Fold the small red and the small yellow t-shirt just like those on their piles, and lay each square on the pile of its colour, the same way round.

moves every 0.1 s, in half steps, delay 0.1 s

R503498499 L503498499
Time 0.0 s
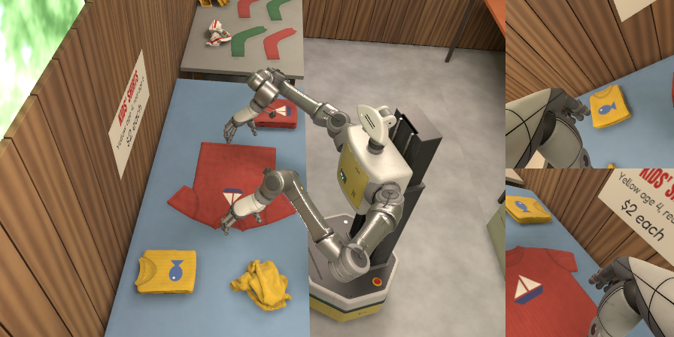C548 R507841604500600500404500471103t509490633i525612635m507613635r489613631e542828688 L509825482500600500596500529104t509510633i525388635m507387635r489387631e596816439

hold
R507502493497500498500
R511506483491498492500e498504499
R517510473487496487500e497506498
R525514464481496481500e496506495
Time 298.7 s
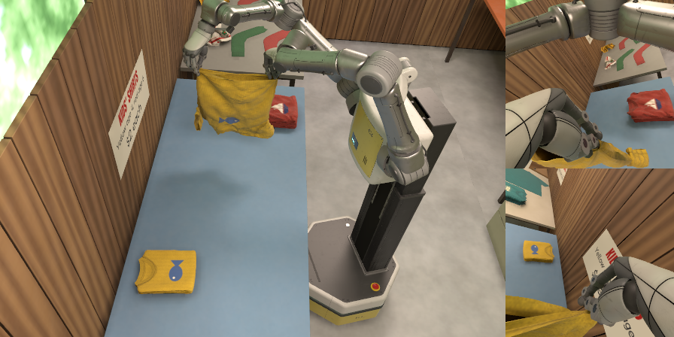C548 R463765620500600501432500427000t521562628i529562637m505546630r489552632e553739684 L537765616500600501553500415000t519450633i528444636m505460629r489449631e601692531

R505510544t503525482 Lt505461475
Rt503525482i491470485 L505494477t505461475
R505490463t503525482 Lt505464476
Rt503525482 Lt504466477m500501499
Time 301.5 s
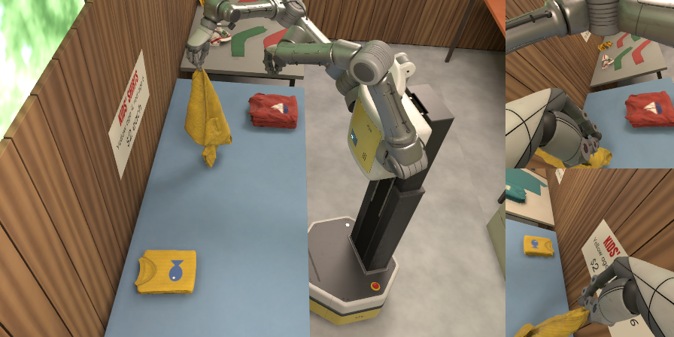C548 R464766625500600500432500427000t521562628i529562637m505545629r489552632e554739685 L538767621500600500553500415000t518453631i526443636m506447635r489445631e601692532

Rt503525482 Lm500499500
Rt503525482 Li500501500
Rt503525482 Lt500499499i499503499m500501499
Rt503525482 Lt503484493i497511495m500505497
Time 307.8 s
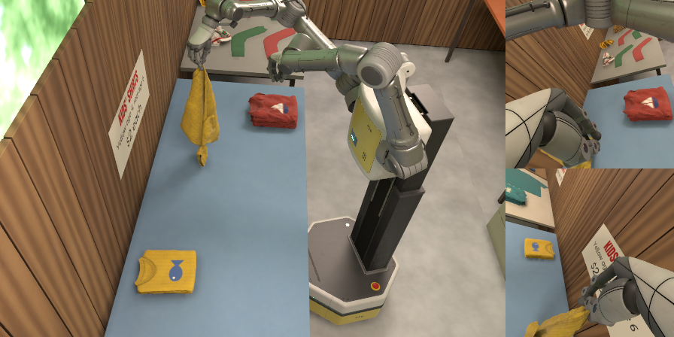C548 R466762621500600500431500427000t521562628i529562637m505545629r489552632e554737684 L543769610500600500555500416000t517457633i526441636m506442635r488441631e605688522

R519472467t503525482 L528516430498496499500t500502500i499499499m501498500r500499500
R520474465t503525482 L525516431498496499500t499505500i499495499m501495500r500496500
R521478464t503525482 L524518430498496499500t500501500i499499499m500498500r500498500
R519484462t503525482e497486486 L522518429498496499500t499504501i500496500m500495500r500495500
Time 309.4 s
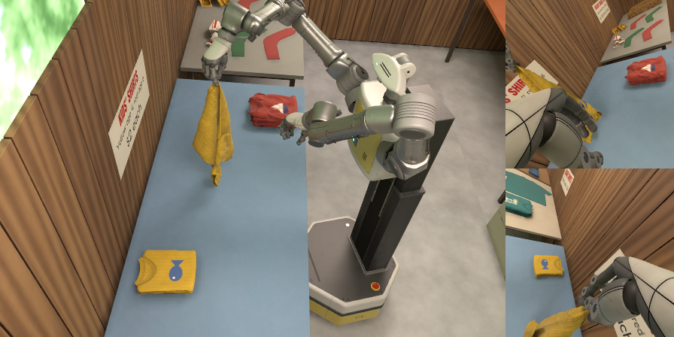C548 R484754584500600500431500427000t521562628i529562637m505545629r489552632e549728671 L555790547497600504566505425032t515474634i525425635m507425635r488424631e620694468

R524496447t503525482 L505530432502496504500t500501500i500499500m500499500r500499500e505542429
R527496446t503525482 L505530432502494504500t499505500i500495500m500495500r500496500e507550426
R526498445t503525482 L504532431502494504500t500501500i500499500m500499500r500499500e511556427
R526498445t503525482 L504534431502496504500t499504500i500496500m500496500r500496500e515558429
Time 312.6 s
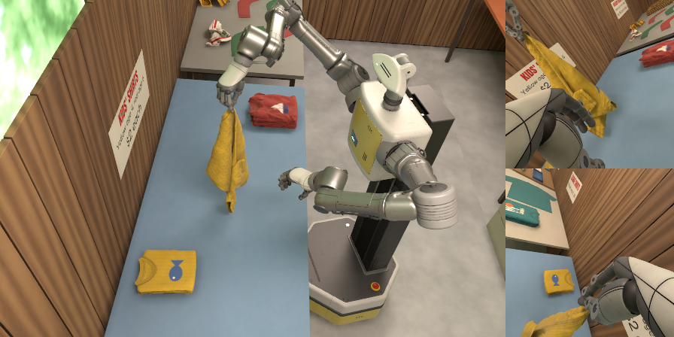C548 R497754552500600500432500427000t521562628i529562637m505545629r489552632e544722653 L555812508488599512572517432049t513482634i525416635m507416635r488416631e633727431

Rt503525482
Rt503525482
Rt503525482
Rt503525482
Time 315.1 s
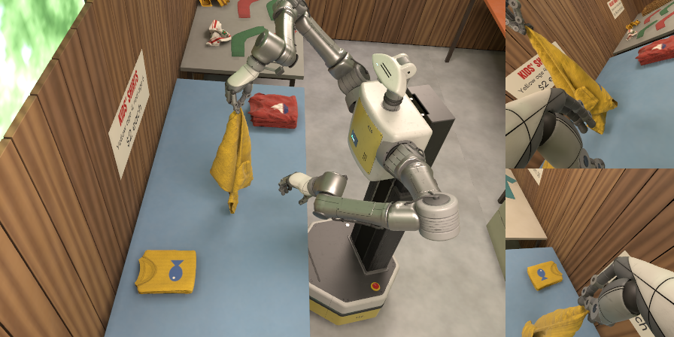C548 R505755552500600499409500458000t521562628i529562637m505545629r489552632e550714650 L555814503489599511570515430047t513481634i525417636m507417635r488417631e636736426

R527502503502534501500t503525482 L503504488498504499500
R525502502502532501500t503525482 L503504488t500499500r500501500
R524500503500532500500t503525482 L501504487498502499500
R524500503500534500500t503525482 L500504488498502499500i500501500m500501500e501518491
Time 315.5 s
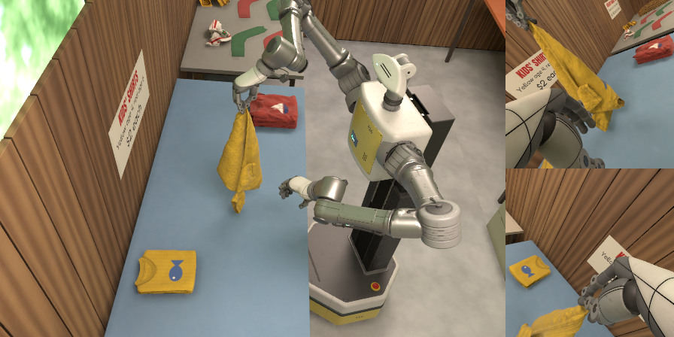C548 R510756552499600500402499483000t521562628i529562637m505545629r489552632e553709645 L555815500490599511568515428046t513481634i525418636m507418635r488417631e638739424

R524502503501534498500t503525482 L502504489498504499500
R525502502501534498500t503525482 L503504488r500501500
R524500503500534500500t503525482e517478466 L503504488498502499500
R526500504500532500500t503525482 L503504488498504499500t500499500
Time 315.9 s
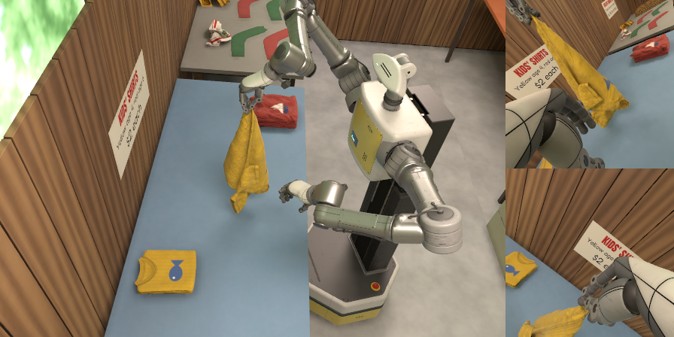C548 R515757552500600499400500509000t521562628i529562637m505545629r489552632e556704639 L556816497491599510567513427045t514480634i525419636m507419635r488418631e640742423

R526500504500532500500t503525482 L502502489
R524502503500534500500t503525482 L502504489498502499500i500501500m500501500r500501500
R524502503500534500500t503525482 L500504488498504499500t500499500
R525502502501532498500t503525482 L501504487
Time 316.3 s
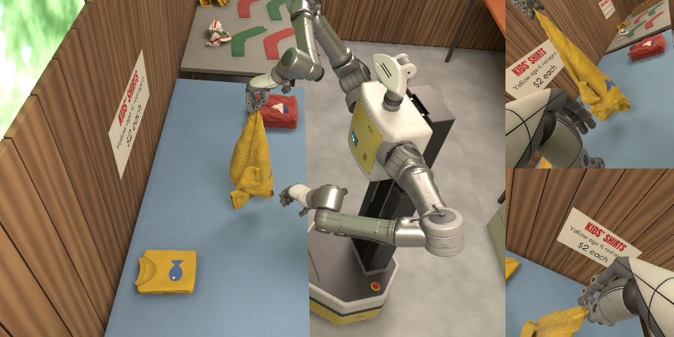C548 R519757552499600499405500531000t521562628i529562637m505545629r489552632e559701634 L556817494492599509565512425044t514480634i525419636m507419635r488419631e641744422

R525500502503532499500t503525482 L503504488498502499500
R524500503502534501500t503525482 L503504488498502499500t500499500i500501500
R524500503500534500500t503525482 L502504489497504501500
R524502503500534500500t503525482 L502504489m500501500r500501500
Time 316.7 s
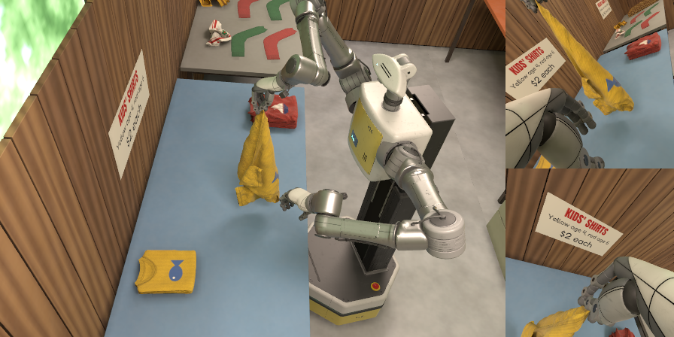C548 R524758552499600500416500554000t521562628i529562637m505545629r489552632e562698627 L556819490493599509564511424043t514479634i525420635m507420635r488419631e642745422

R524502503500534500500t503525482e516486463 L503504488498502499500
R524500503501532498500t503525482e526482462 L503504488498504499500t500499500
R524500503501532498500t503525482e528484461 L502502489
R527500503500534500500t503525482e529486462 L503504488498502499500
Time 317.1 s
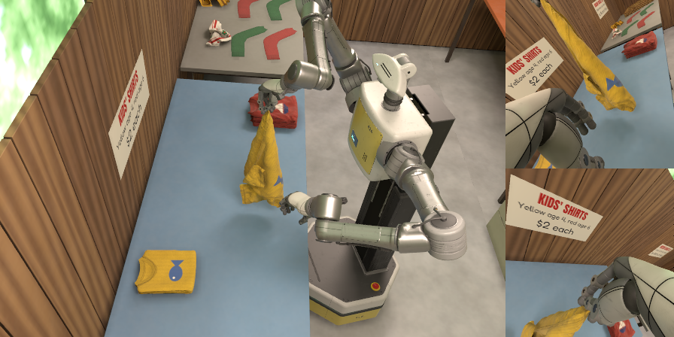C548 R530758552500600500435500576000t521562628i529562637m505545629r489552632e568694618 L556820487494600508561510422041t514478634i525421635m507421635r488420631e643746421

R524500503500530500500t503525482e535484463 L502504489498502499500
R518502505500526500500t503525482e530486467 L501502491498502499500i500501500r500501500
R514500504500520500500t503525482 L502500494498502499500
R511500505500514500500t503525482 L502500497
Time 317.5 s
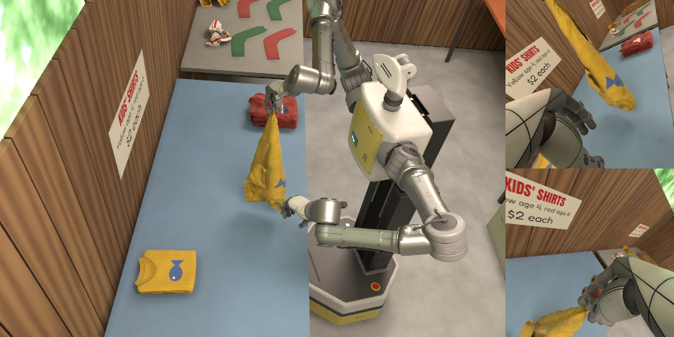C548 R534759552499600500453500588000t521562628i529562637m505545629r489552632e575691612 L556821484495600507560509421040t514478634i525421635m507421635r488421631e643747421

R507500504500508500500t503525482 L502500501
Rt503525482
Rt503525482
Rt503525482
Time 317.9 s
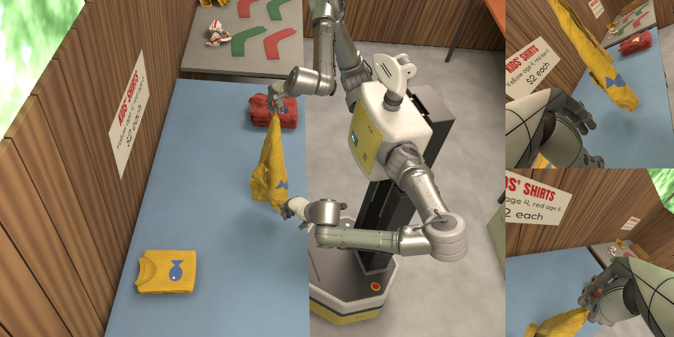C548 R535759552499600500458500591000t521562628i529562637m505545629r489552632e575690611 L556822483495600507560508420040t514478634i525421635m507421635r488421631e643747421

Rt503525482
Rt503525482
Rt503525482
Rt503525482
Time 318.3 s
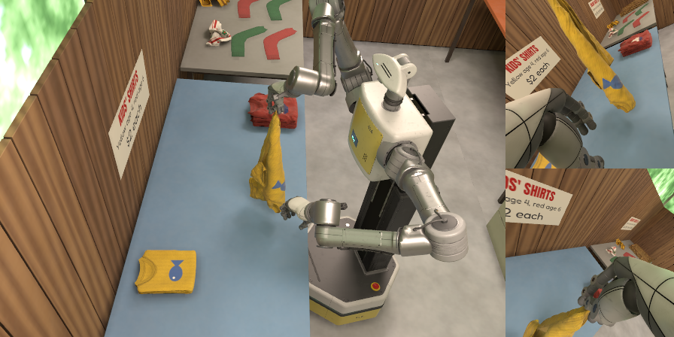C548 R535759552499600500458500591000t521562628i529562637m505545629r489552632e575691611 L556822483495600507560508420040t514478634i525421635m507421635r488421631e643747421

Rt503525482
Rt503525482
Rt503525482
Rt503525482
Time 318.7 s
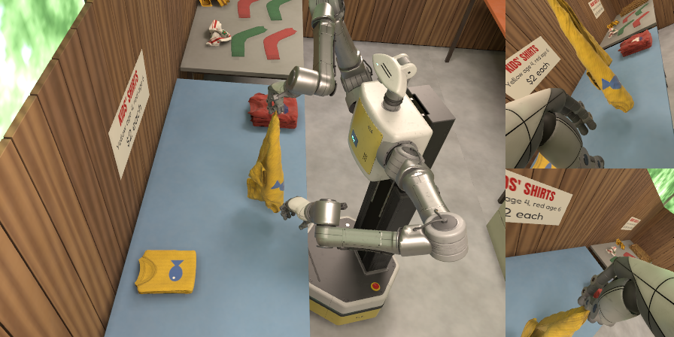C548 R535759552499600500458500591000t521562628i529562637m505545629r489552632e575691611 L556822483495600507560508420040t514478634i525421635m507421635r488421631e643747421

Rt503525482
Rt503525482
Rt503525482
Rt503525482
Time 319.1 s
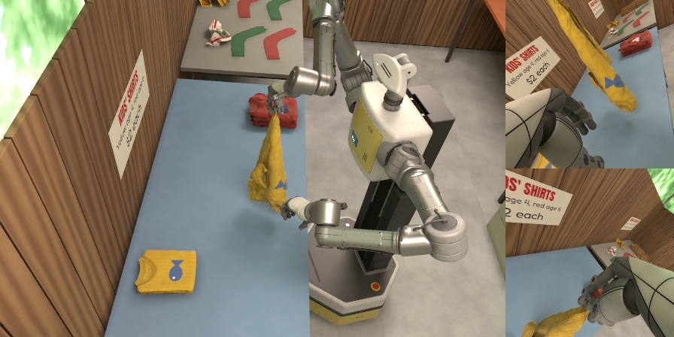C548 R535759552499600500458500591000t521562628i529562637m505545629r489552632e575691611 L556822483495600507560508420040t514478634i525421635m507421635r488421631e643747421

Rt503525482
Rt503525482
Rt503525482
Rt503525482
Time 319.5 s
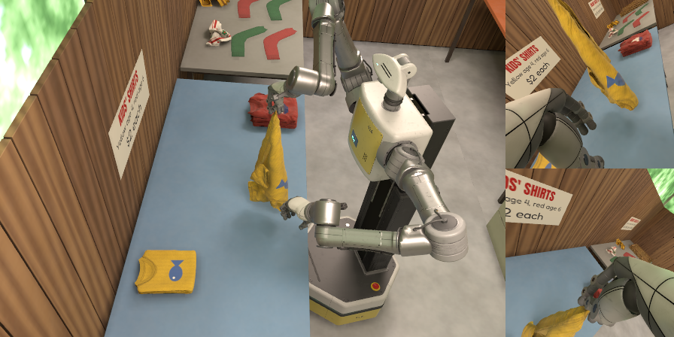C548 R535759552499600500458500591000t521562628i529562637m505545629r489552632e575691611 L556822483495600507560508420040t514478634i525421635m507421635r488421631e643747421

Rt503525482
Rt503525482
Rt503525482
Rt503525482
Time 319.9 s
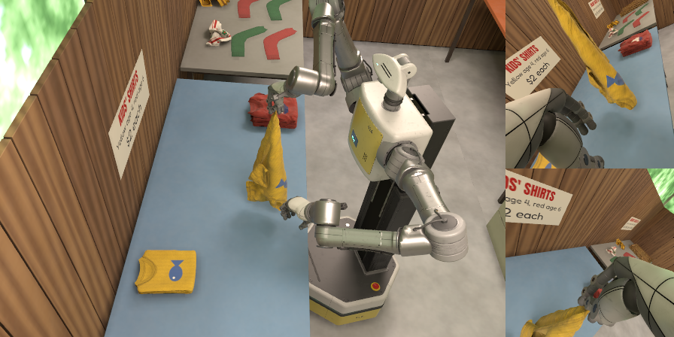C548 R535759552499600500458500591000t521562628i529562637m505545629r489552632e575691611 L556822483495600507560508420040t514478634i525421635m507421635r488421631e643747421

Rt503525482
Rt503525482
Rt503525482
Rt503525482
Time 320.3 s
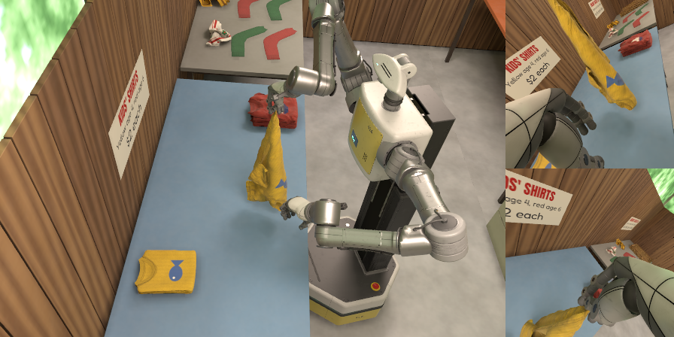C548 R535759552499600500458500591000t521562628i529562637m505545629r489552632e575691611 L556822483495600507560508420040t514478634i525421635m507421635r488421631e643747421

Rt503525482
Rt503525482
Rt503525482
Rt503525482
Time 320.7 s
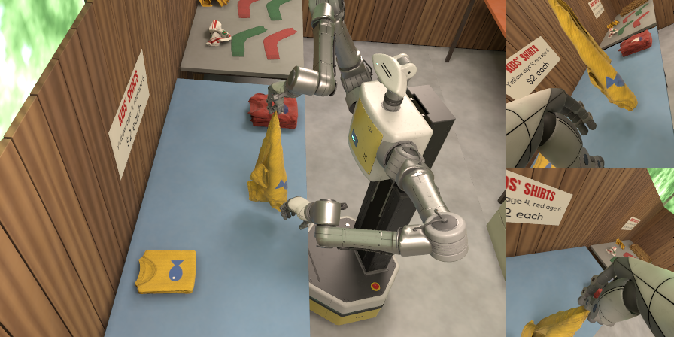C548 R535759552499600500458500591000t521562628i529562637m505545629r489552632e575691611 L556822483495600507560508420040t514478634i525421635m507421635r488421631e643747421

Rt503525482
Rt503525482
Rt503525482
Rt503525482
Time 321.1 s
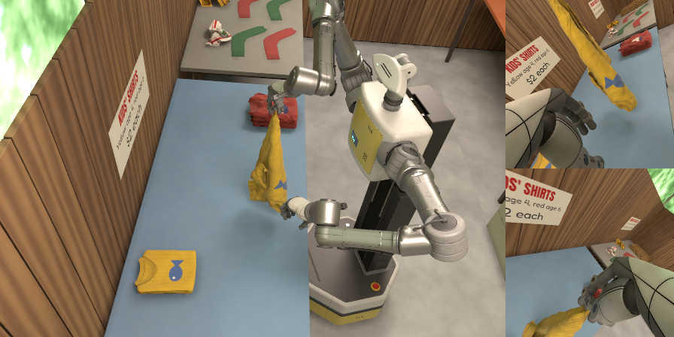C548 R535759552499600500458500591000t521562628i529562637m505545629r489552632e575691611 L556822483495600507560508420040t514478634i525421635m507421635r488421631e643747421

Rt503525482
Rt503525482
Rt503525482
Rt503525482
Rt503525482
Rt503525482
Rt503525482
R498504506t503525482
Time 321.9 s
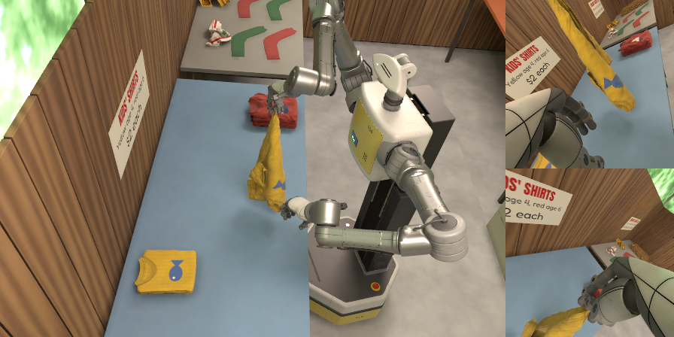C548 R535759552499600500458500591000t521562628i529562637m505545629r489552632e575691611 L556822483495600507560508420040t514478634i525421635m507421635r488421631e643747421

R494512510500502500500t503525482 L500500504
R486522515500504500500t503525482 L498500506
R478530519500504500500t503525482 L499500509
R473538523500504500500t503525482 L498502511
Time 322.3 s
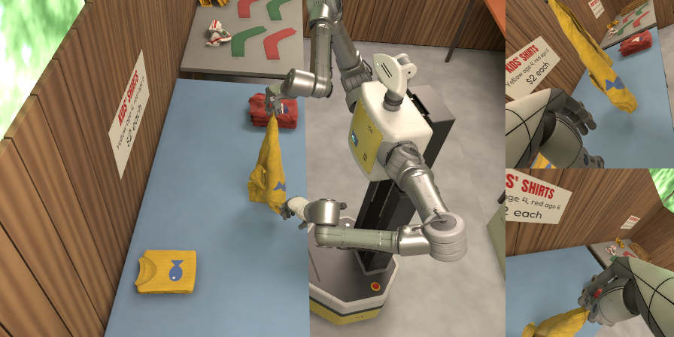C548 R531764555500600500460500591000t521562628i529562637m505545629r489552632e572692612 L556822484495600507560508420040t514478634i525421635m507421635r488421631e642747421

R468546527500504500500t503525482 L500502512
R465550530500504500500t503525482 L500502512
R465550530499504502500t503525482 L497502512
R467550529499504502500t503525482 L497504512
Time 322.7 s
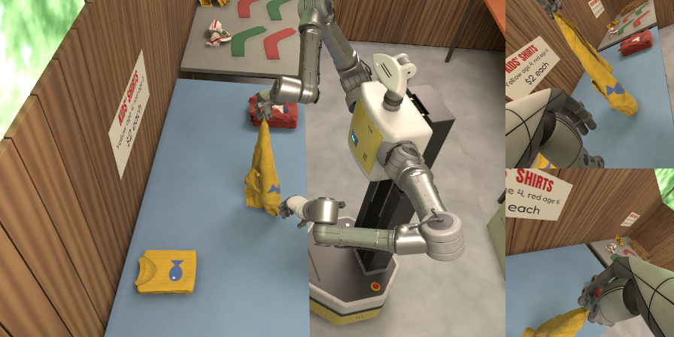C548 R523775560500600500462500593000t521562628i529562637m505545629r489552632e565696614 L555823486495600507560508420040t514478634i525421635m507421635r488421631e640746421

R467550529500504500500t503525482 L499504513
R465550530t503525482 L499502513
R465550530t503525482 L498502515
R465550530t503525482e472524503 L498504515
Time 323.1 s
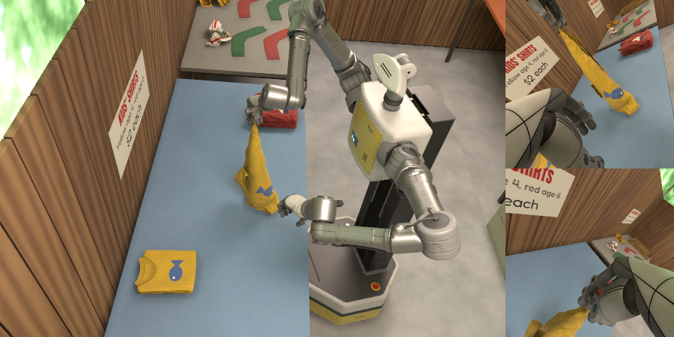C548 R515787566500600500464500593000t521562628i529562637m505545629r489552632e558701616 L554824488495600507560508420040t514478634i525421635m507421635r488421631e637746421

R466550528t503525482 L498504515
R466550528t503525482 L496504514
R466550528t503525482 L496504514
R466550528t503525482 L496504517
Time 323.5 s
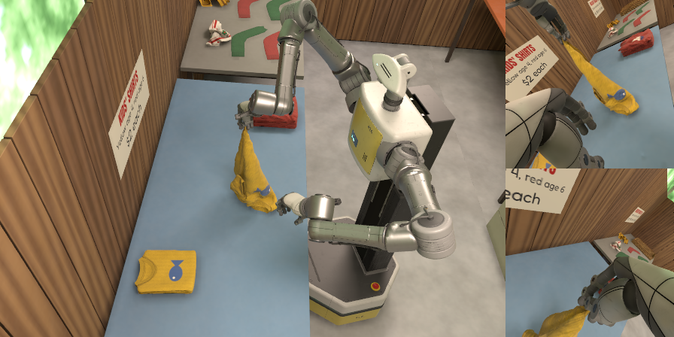C548 R507798572500600500464500593000t521562628i529562637m505545629r489552632e552707618 L553825491495600507560508420040t514478634i525421635m507421635r488421631e634746422

R466550528t503525482 L496504517
R466552528t503525482 L496504517
R466552528t503525482 L496504517498500499500
R464550527t503525482 L496504517
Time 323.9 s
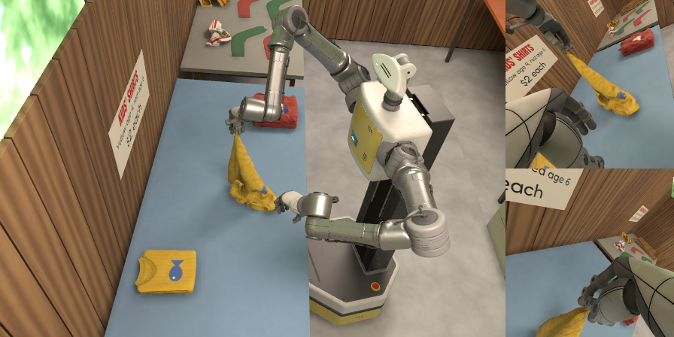C548 R499810577500600500464500593000t521562628i529562637m505545629r489552632e545713619 L551827494495600506560508420040t514478634i525421635m507421635r488421631e630745423

R464550527t503525482 L495504516
R465550530t503525482e474534500 L496504517
R465548530t503525482 L495504518498500499500
R464548527t503525482 L495504518
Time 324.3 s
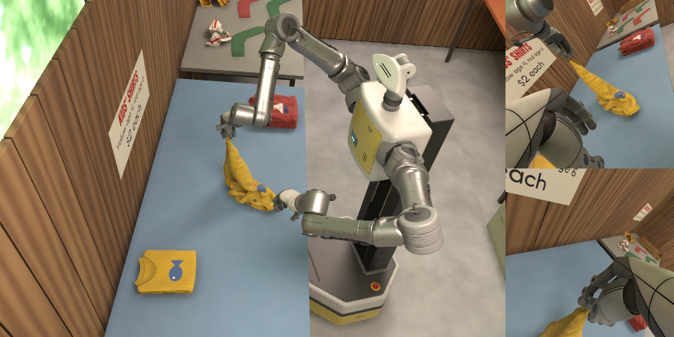C548 R490822583500600500464500593000t521562628i529562637m505545629r489552632e540721620 L550828497496600505560507420040t514478634i525421635m507421635r488421631e625743424

R463550528t503525482 L495506518
R463550528t503525482 L495506518
R463548528t503525482 L495506518498500499500
R463546528t503525482e471550515 L495506518
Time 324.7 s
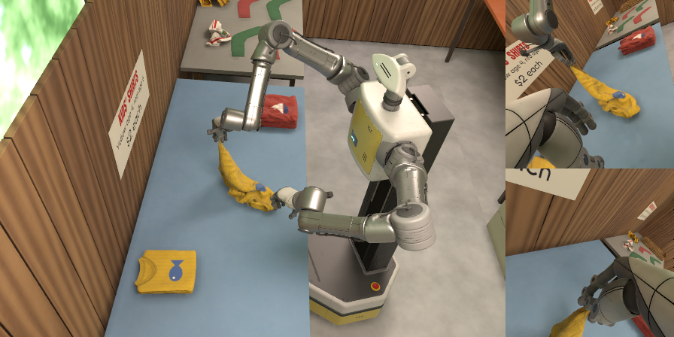C548 R483832587500600500464500593000t521562628i529562637m505545629r489552632e535727621 L549830500496600505560506420040t514478634i525421635m507421635r488421631e622743425

R462546530t503525482e469558523 L494506520
R461546532t503525482 L493506522498500499500
R460546529t503525482e476556515 L496508521
R460546529499498502500t503525482e475564524 L496508521
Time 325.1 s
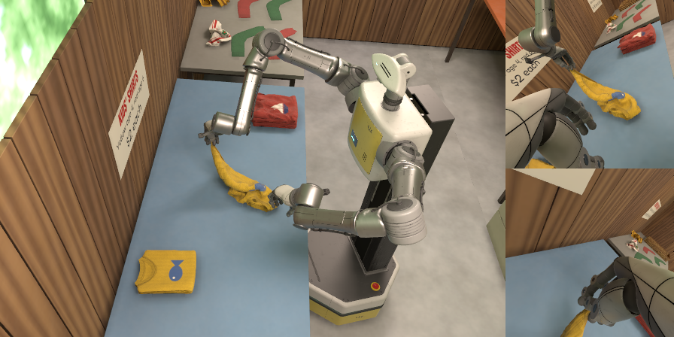C548 R472844594500600500464500593000t521562628i529562637m505545629r489552632e528741626 L547832505497600504560505420040t514478634i525421635m507421635r488421631e614740429

R460544529499496502500t503525482e479560522 L494508520
R459544531499492502500t503525482e484552514 L493510522498500499500
R457542530499490502500t503525482e484560521 L493510522
R456542531499490502500t503525482e486560522 L495510523498500499500
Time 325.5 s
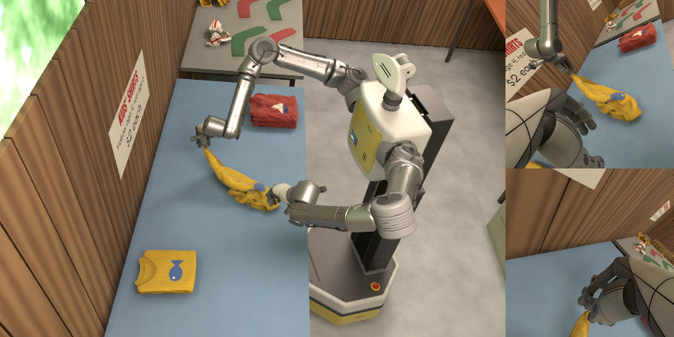C548 R463854600501600500459500591000t521562628i529562637m505545629r489552632e524753631 L545835509498600503560504420040t514478634i525421635m507421635r488421631e608739432

R458542532499490502500t503525482e490550512 L495512523497500501500
R457540530499488502500t503525482e491548506 L492512523497500501500
R456538529499486502500t503525482e490548501 L492512523498500499500
R457538530499486502500t503525482 L492512523498500499500
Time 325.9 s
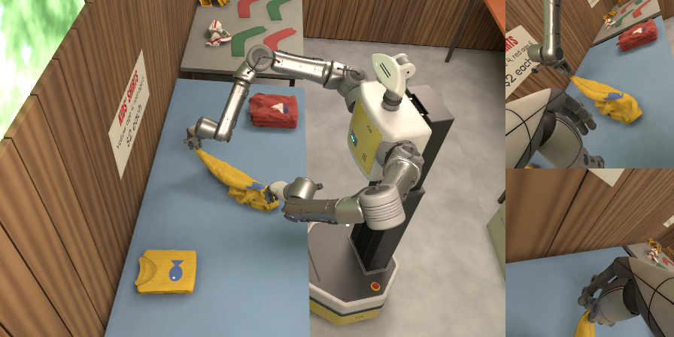C548 R454862606501600500453501588000t521562628i529562637m505545629r489552632e523761634 L543837513498600502560502420040t514478634i525422635m507421635r488421631e602737436

R457538530501484503500t503525482 L493512522498500499500
R460536529501486503500t503525482 L496512521498500499500
R465530525499488502500t503525482 L494510520498500499500
R472520518499490502500t503525482 L496508517
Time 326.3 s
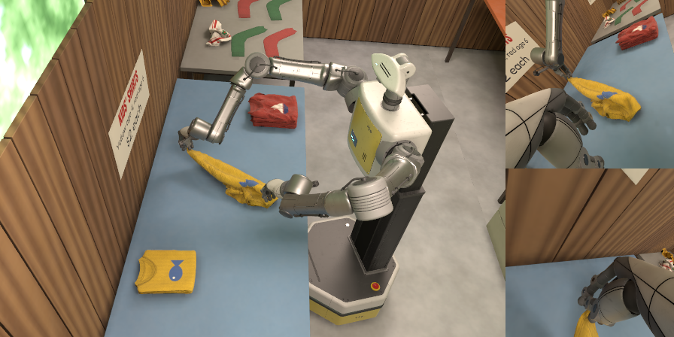C548 R443872613501600500443500582000t521562628i529562637m505545629r489552632e521772635 L541841518500600500560500420040t514478634i525422635m507421635r488421631e593735443

R482514513499492502500t503525482 L500506512
R491506506t503525482 L501502506
R498500503t503525482
R503498499501500503500t503525482
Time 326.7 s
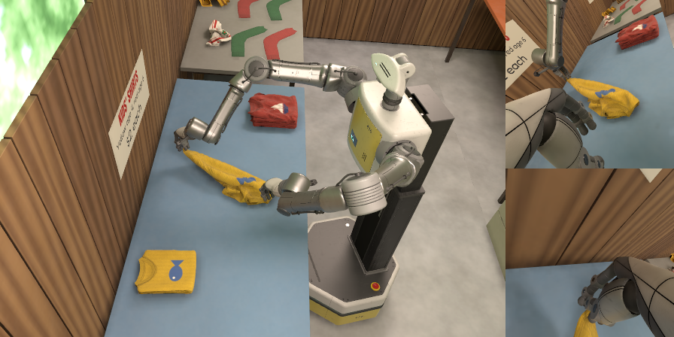C548 R440874615501600500440501580000t521562628i529562637m505545629r489552632e521775635 L540842519500600500560500420040t514478634i525422635m507421635r488421631e591735445

Rt503525482
Rt503525482
Rt503525482
Rt503525482
R503496499t503525482
R501496498t503525482 L503500499
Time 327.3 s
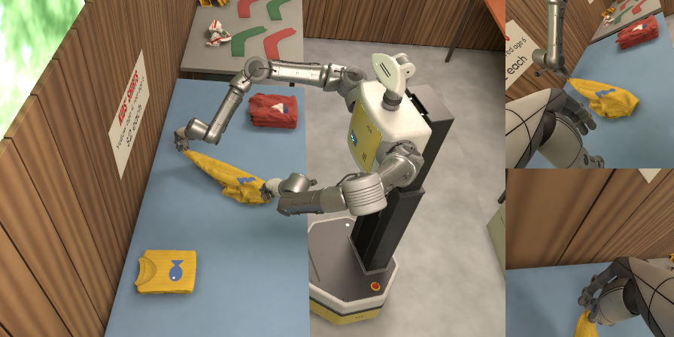C548 R440874615500600500440500580000t521562628i529562637m505545629r489552632e521775635 L540842519500600500560500420040t514478634i525422635m507421635r488421631e591735444

Rt503525482
R503498499t503525482
Rt503525482
Rt503525482
Rt503525482
Rt503525482
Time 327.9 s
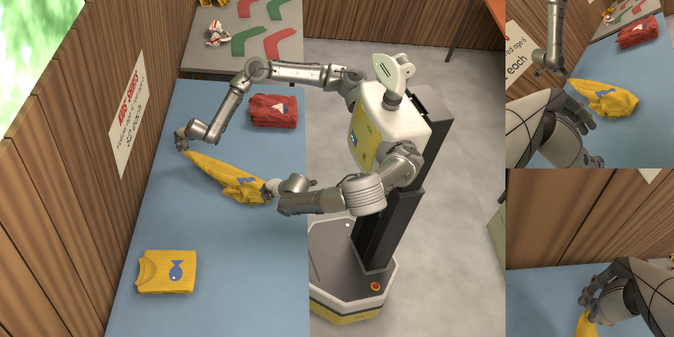C548 R440874615500600500440500580000t521562628i529562637m505545629r489552632e521775635 L540842519500600500560500420040t514478634i525422635m507421635r488421631e591735444

Rt503525482 L503500507
Rt503525482 L503506514
Rt503525482 L503512525498498499500
Rt503525482 L502516537498496499500
Rt503525482 L503522547499496502500
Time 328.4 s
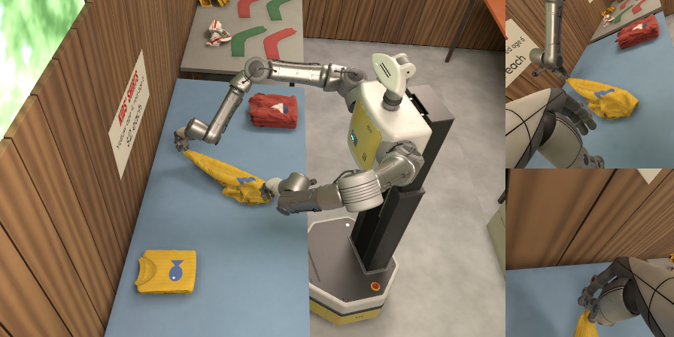C548 R440874615500600500440500580000t521562628i529562637m505545629r489552632e521775635 L540844523501600500561499421040t514478634i525422635m507421635r488421631e585732452

Rt503525482 L503528554499494502500e441494574
Rt503525482 L504534557500492500500e441508569
Rt503525482 L502536556500492500500e445520564
Rt503525482 L505536555500494500500e448528559
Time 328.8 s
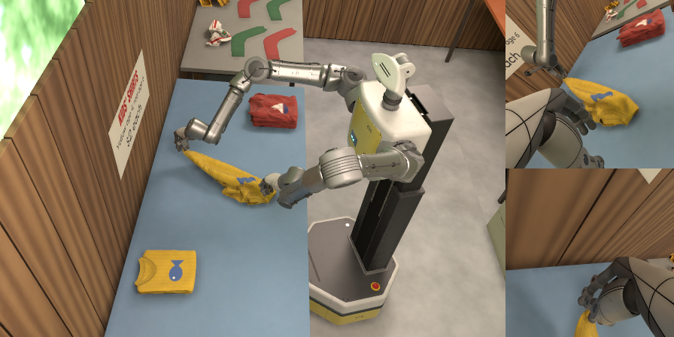C548 R440874615500600500440500580000t521562628i529562637m505545629r489552632e521775635 L541850533501600499564499423040t514478634i525422635m507421635r488421631e575731465

Rt503525482 L503538554500494500500e453536548
Rt503525482 L503540554500492500500e455544545
Rt503525482 L503540552497492501500e459546545
Rt503525482 L503540552497492501500e461548542
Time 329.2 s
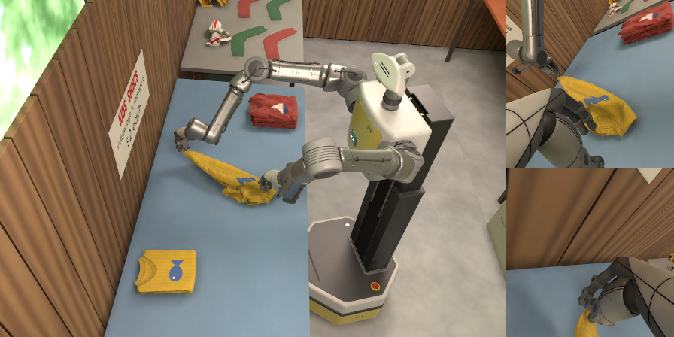C548 R440874615500600500440500580000t521562628i529562637m505545629r489552632e521775635 L541860547502600498569497428040t514478634i525422635m507421635r488421631e562739480

Rt503525482 L503542552500492500500e464552541
Rt503525482 L502544549500492500500
Rt503525482 L500544548500492500500
Rt503525482 L501542550498492499500e473554542
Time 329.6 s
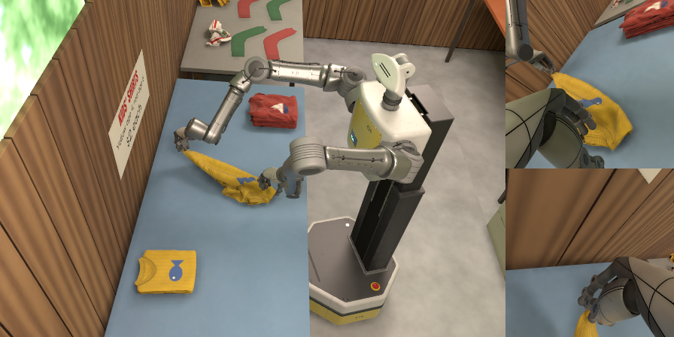C548 R440874615500600500440500580000t521562628i529562637m505545629r489552632e521775635 L541868556503600497573496431040t514478634i525422635m507421635r488421631e557746489

Rt503525482 L501542550498490499500e476552542
Rt503525482 L501546543498490499500e479550551
Rt503525482 L501550536498492499500e483552546
Rt503525482 L499552523e486558522
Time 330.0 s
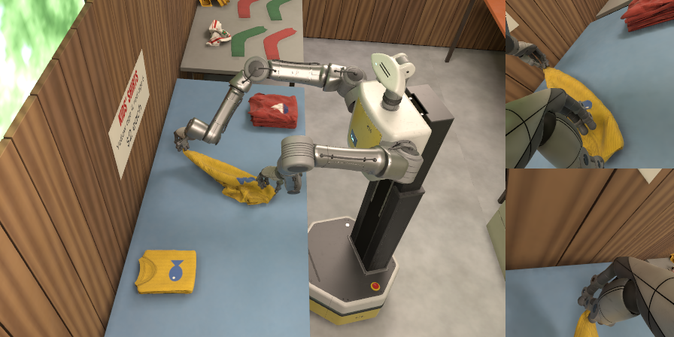C548 R440874615500600500440500580000t521562628i529562637m505545629r489552632e521775635 L540880568505600495578493437040t514478634i525422635m507421635r488421631e550759503

Rt503525482 L502548508e490564489
Rt503525482 L501538498e495560478
Rt503525482 L502528497e497540486
Rt503525482 L504516498
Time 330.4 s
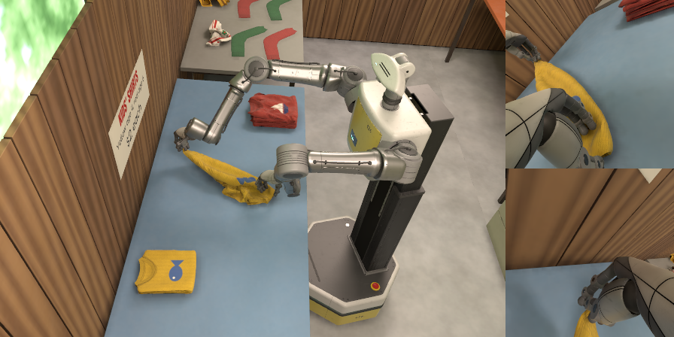C548 R440874615500600500440500580000t521562628i529562637m505545629r489552632e521775635 L540890570506600495578493438040t514478634i525422635m507421635r488421631e549770501

Rt503525482
Rt503525482 L503500499
Rt503525482
Rt503525482
